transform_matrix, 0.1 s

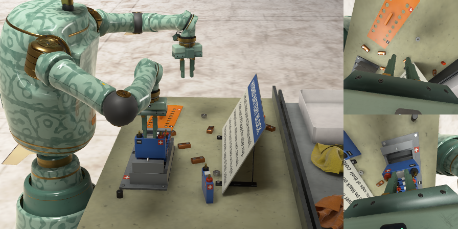R 373 -124 156, -1 0 -100, -100 -1 1, 20. L 460 332 212, -1 -1 -100, 93 37 -1, 26. Base. Camera 616 -1701 875, -10 92 -38, 99 10 -2
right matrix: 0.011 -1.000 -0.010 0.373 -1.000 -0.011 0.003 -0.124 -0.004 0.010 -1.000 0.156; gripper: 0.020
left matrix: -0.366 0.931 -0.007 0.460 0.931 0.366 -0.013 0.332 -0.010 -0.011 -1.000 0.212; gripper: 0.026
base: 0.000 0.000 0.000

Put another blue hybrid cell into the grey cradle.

right matrix: 0.011 -1.000 -0.009 0.373 -1.000 -0.011 0.004 -0.123 -0.004 0.009 -1.000 0.134; gripper: 0.000
left matrix: -0.366 0.931 -0.006 0.460 0.931 0.366 -0.013 0.332 -0.010 -0.011 -1.000 0.212
